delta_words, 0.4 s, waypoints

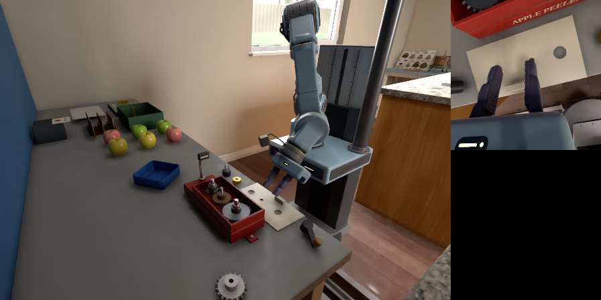R 114 361 555, -60 74 -32, -46 1 89, 32. Camera 1214, 0 42 91, 100 1 0

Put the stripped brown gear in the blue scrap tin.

R left 97 up 26 near 18 cw 17 tipright 1 open 1
